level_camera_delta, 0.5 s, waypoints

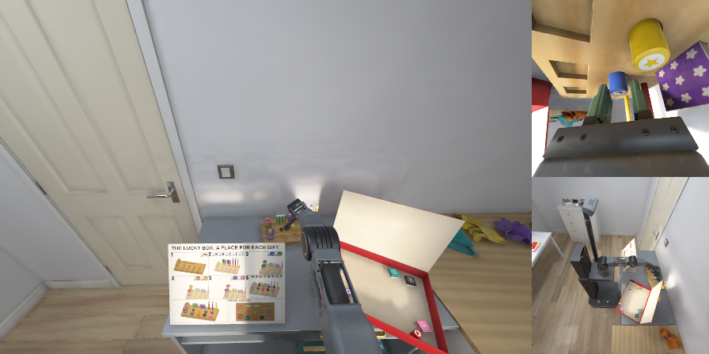R 221 747 709, 39 86 32, -63 0 78, 31. Base. Camera 807, 0 53 85, 100 0 0

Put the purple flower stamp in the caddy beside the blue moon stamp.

R519446449497527501504 B500500500
